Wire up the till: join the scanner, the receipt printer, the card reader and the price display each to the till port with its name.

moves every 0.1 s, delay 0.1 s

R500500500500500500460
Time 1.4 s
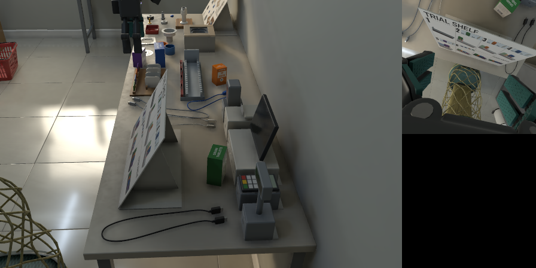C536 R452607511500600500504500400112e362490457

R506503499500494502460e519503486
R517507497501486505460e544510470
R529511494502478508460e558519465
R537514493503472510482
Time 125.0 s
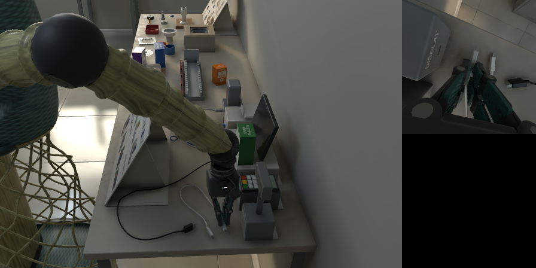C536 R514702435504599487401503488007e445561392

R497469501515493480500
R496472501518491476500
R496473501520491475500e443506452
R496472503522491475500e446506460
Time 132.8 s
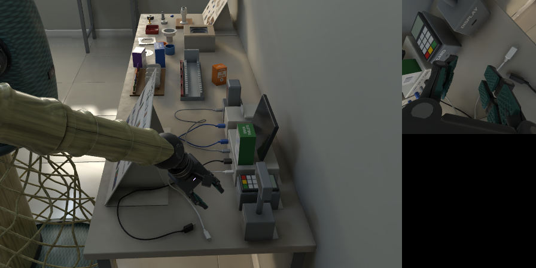C536 R503688439541588523424547456050e410562362

R494520483484510526500e546483543
R496515488488508521500e537494534
R498510492492505514500e526501523
R500504497e512501511
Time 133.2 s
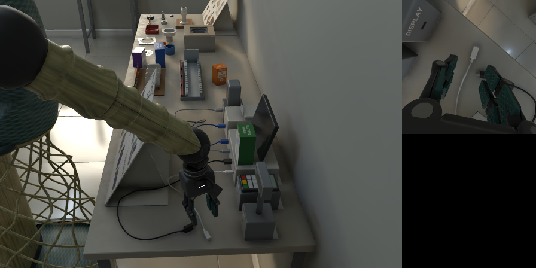C536 R499697431507600498408506462050e428554379

hold
hold
hold
hold
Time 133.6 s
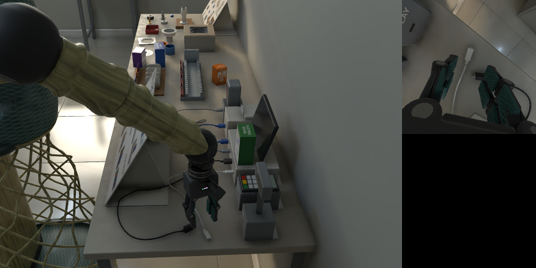C536 R499698430502600495407500464050e431554382

hold
R501500501
hold
hold
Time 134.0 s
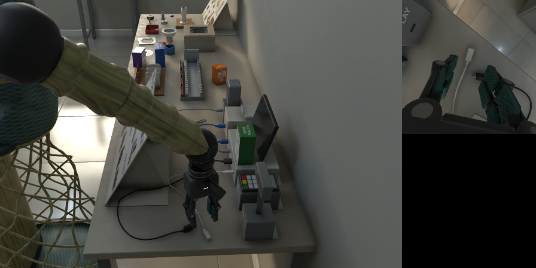C536 R499698430502600495407500464050e431554382

R500500501500502500473
R501504501500508500500
R503508502500514501500
R505511503500517501500
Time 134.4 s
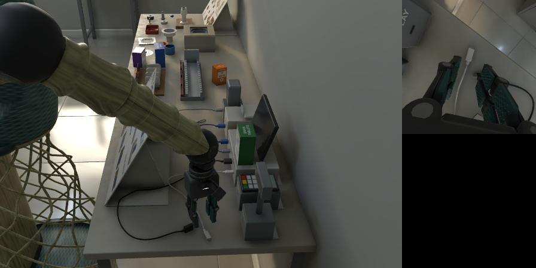C536 R500699430502600495405500469027e432554383

R505512503500516500500
R502515502500510500500
R500516501
R500515500
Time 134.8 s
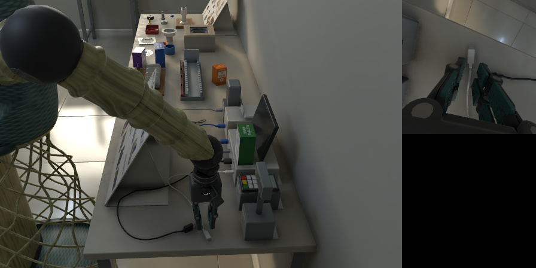C536 R501704431500600495401499490023e437556386

R500512500
R499506500
hold
hold
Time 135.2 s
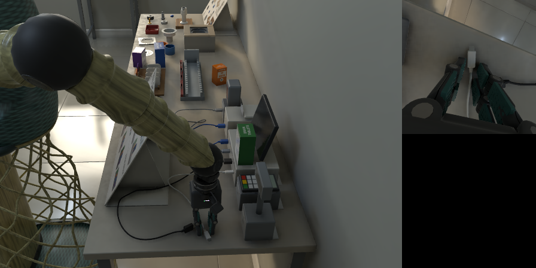C536 R501709431500600495400499490023e440559387

R500501501500500500485
hold
hold
hold
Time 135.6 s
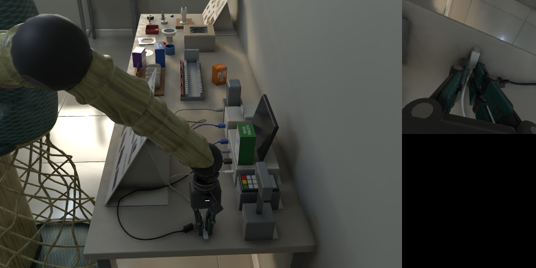C536 R501709431500600495400499490012e440560387

hold
R500500500500500499495
hold
R500500500500500500500
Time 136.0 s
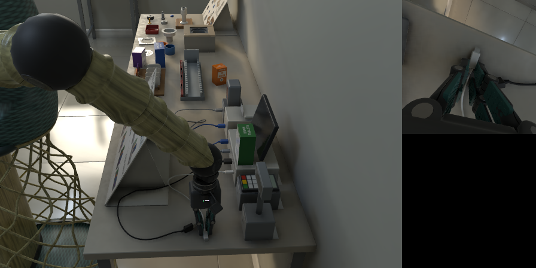C536 R501709431500600495400500490012e440559387

hold
hold
R500488500
R500474500500499500500
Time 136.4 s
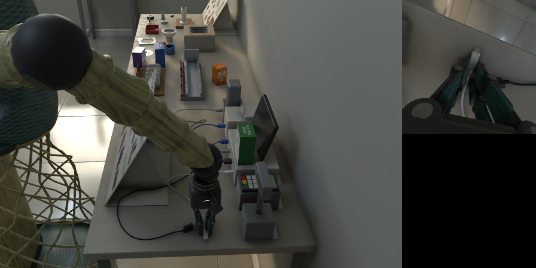C536 R501709431500600495400499490012e439559387

R501461499500495500500e481479492
R504453497500491500500
R506444496499485500500
R507437493499480501500
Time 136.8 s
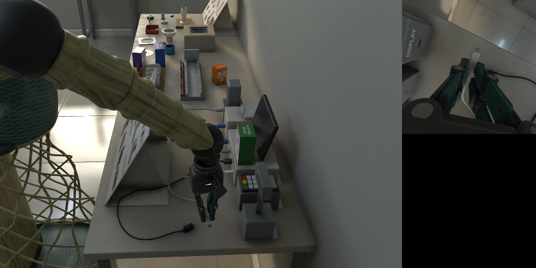C536 R502694430501600496401500483012e431552383

R508433493499477501500
R509434495500476500500
R507441505499474500500
R505452518499472501500e491488502
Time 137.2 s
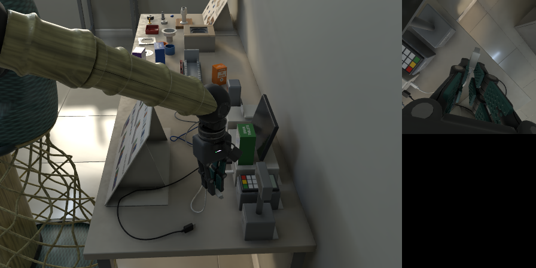C536 R506666427503600496412501452012e417545375

R501479538499472501500e509491513
R497506556500473500500e525496522
R495524561500474500500
R495532560500475500500
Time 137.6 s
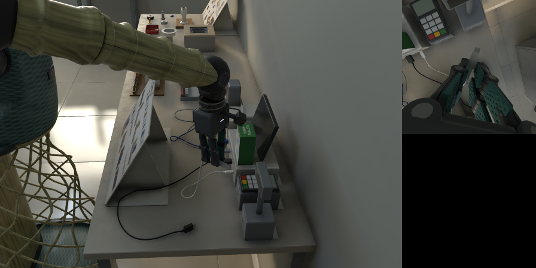C536 R506657446504600497443499418012e419541380

R495538557501474500500
R497542553501474500500
R501546541501475500500
R505548527501478499500
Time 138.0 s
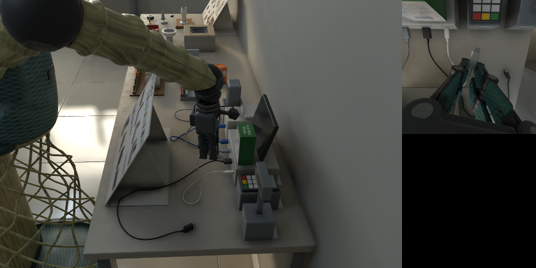C536 R505674469504600498479499402012e437546393

R506541513501483499500
R505529504501488499500
R503515501501494499500
R501505500500498500500
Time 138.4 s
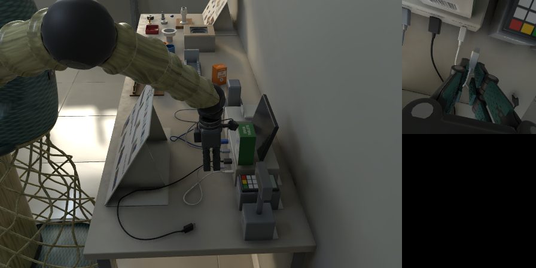C536 R508688474505600499501499400012e448556399

R500500500
hold
R500500499
R501502492
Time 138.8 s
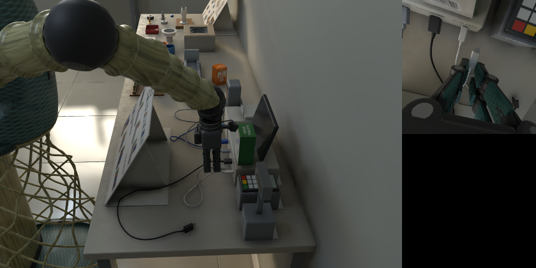C536 R508690474505600500503499400012e448557399

R501505483e494502490
R502508474501500499500e491504485
R503510470e490508481
R504515474
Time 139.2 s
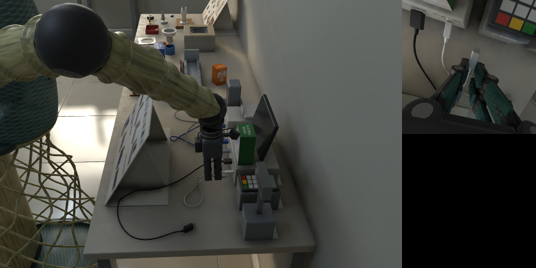C536 R508692467505600500502500400012e446558395

R505519481
R507517489
R508511496
R507505500
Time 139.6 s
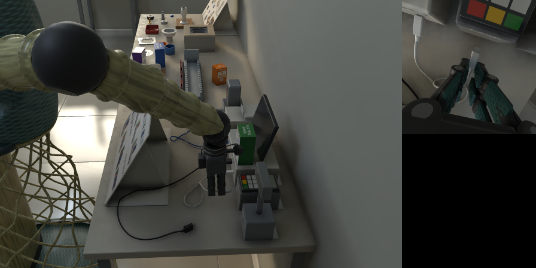C536 R511699458505600501502501400012e445563390

R506501500
hold
hold
R500500501
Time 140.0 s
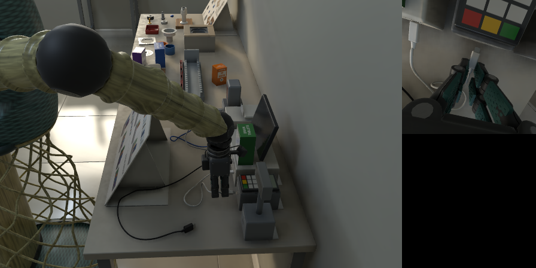C536 R513701457505600500502500400012e446565391

hold
hold
R502500501
R504500501
R505500501
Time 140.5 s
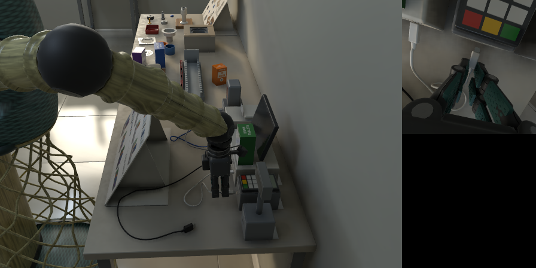C536 R514701458505600500502500400012e446565392

R505500501
R505500500
R505500500
hold
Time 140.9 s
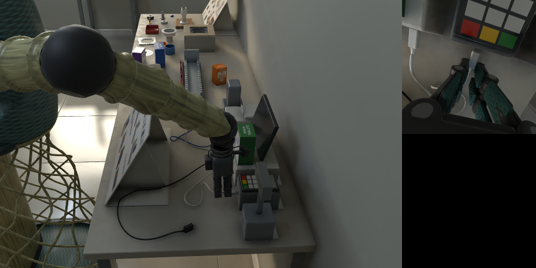C536 R516701458505600500502500400012e447566392

hold
R503500501
hold
R504500501
R507500501
R509500501
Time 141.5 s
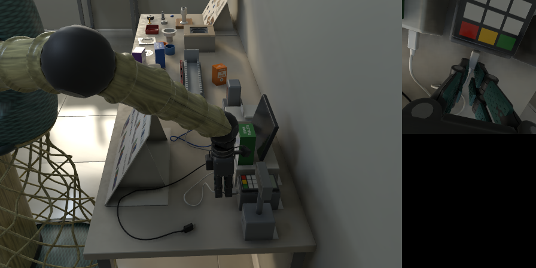C536 R516701458505600500502500400012e448566393

R508500501
hold
R506500501
hold
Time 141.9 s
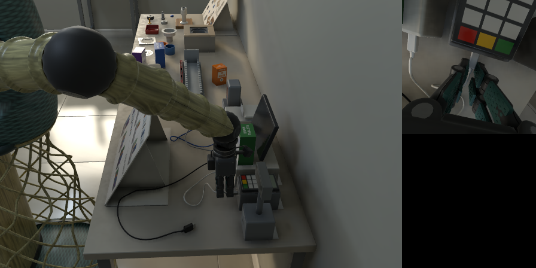C536 R517701458504600500502500400012e448566393

hold
R502500501
R498500501
R497500501
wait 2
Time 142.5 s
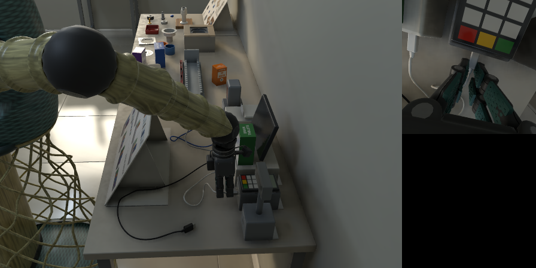C536 R517701458506600500502500400012e448566393

R499499501500499501514
R499497501500499501511
R499487501500500500500
R498475501
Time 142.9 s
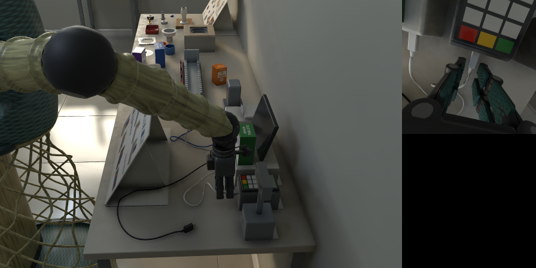C536 R517701458505600500503500400024e447566392

R494465500
R490461499500500499527
R487467494499500491500e474474487
R486477488499500484500e470472486
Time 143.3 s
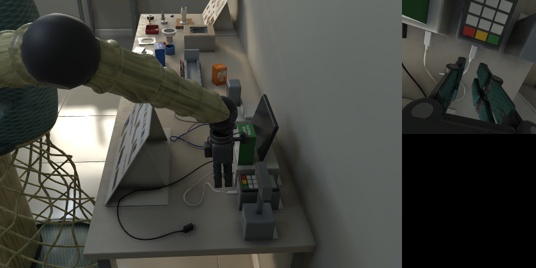C536 R514687458506600501503500400026e441559389

R486489487501500481500e472477486
R488499487502500481500
R489504487503499482500
R489504485507498483500e467520462
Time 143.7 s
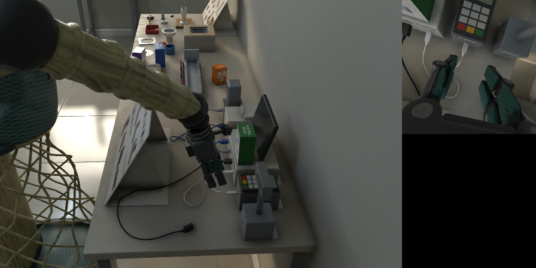C536 R509681452533594501502500400050e428550382

R487503483511498484500e459526456
R485504483513497485500e454534453
R482510481513492491500e457523464
R478520478513485499500e468502482
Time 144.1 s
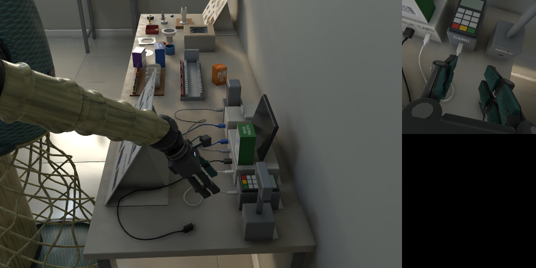C536 R504683446552584512506511401050e411561364

R479521480509483504500
R484516485502486506500
R489512488495489508500
R489512490493490508500
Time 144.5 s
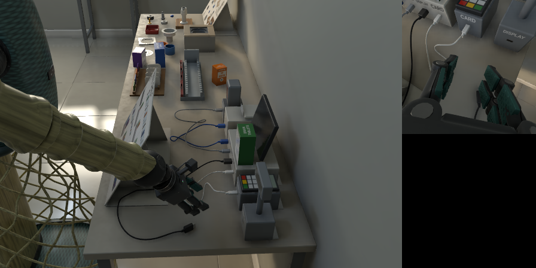C536 R494691437547580537527526408050e406554364

R490511490491490508500
R489511489487489508500e546462568
R490512488483489508500e545468572
R490513488482490508500e542477571
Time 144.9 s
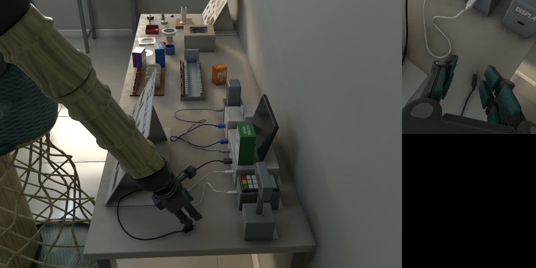C536 R489695432533588533537520409050e424536388

R490511490482491507500
R493508493486493505500
R497504497492496503500
hold
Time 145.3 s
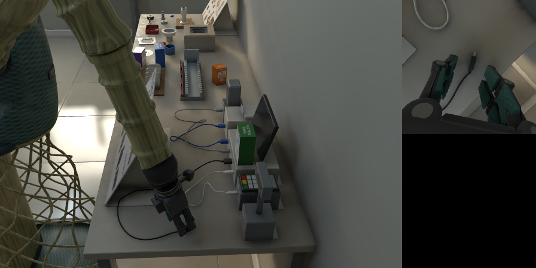C536 R485700427519597513550502413050e439529414

hold
hold
R501507501500500499485
R501514501
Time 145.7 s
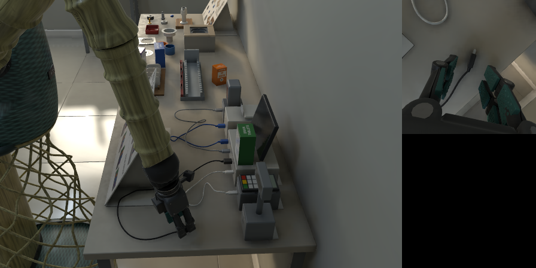C536 R485701427517598511551500414050e441528418

R501515500500501500500
R501512500
R500509501
R499508501
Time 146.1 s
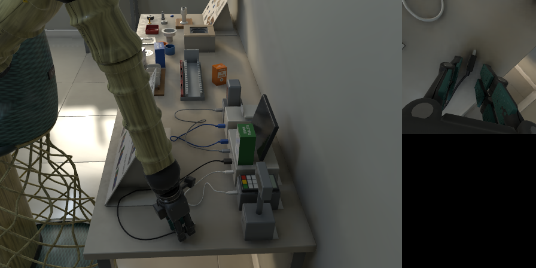C536 R485707426518598511550500414035e443534414

R500505500
hold
R500504500500500500490
R500504500500500500490
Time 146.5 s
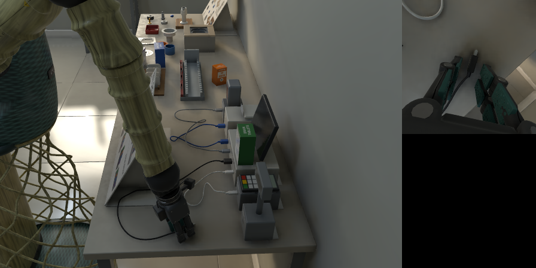C536 R485708427518598510551500414035e444535413

R500504500500500500490
hold
hold
R500504500501500499482
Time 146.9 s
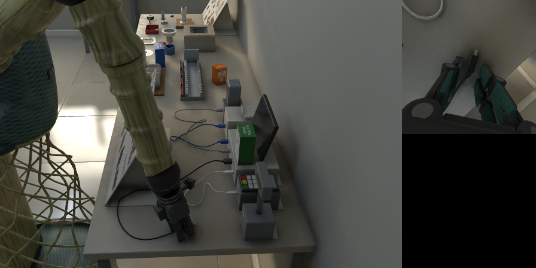C536 R485708427517598510551500414026e445535415

hold
hold
R501504501500500500496
hold
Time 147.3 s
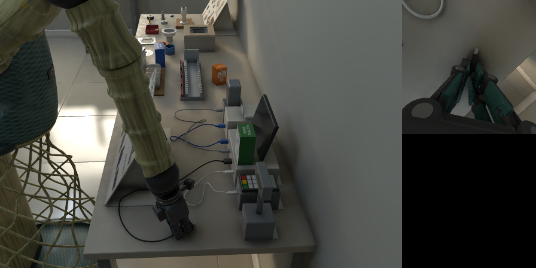C536 R485708427518598511551500414010e444536412

R501503501500500500496
hold
hold
R500491501
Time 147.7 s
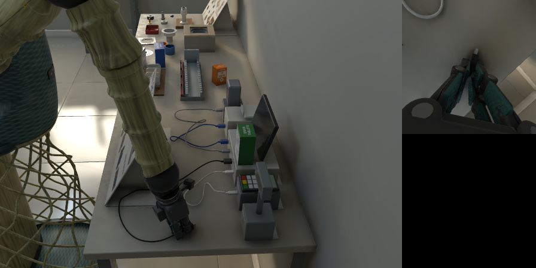C536 R485708427518598511551500414010e444536413

R501479501501501500500
R503467501508505501500
R504461501515509502500
R507462500522512503500
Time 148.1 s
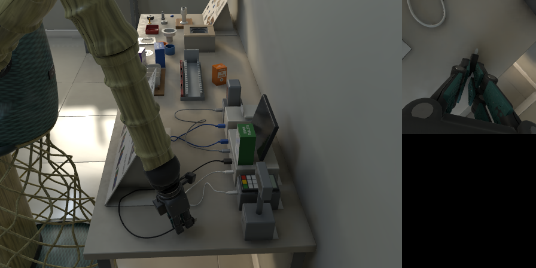C536 R486700427518597515548504412010e439529414

R510465500528514504500
R518469499531514505500e477508461
R524472498532512505500e485519462
R531475499532510505500e492530460
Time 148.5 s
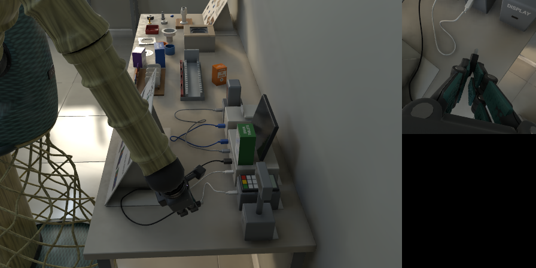C536 R489686427520589542531535411010e427526401

R534479499533508505500e498541459
R531489498534506506500e505552460
R525500498533504506500e508562460
R517510498529502506500e506567461
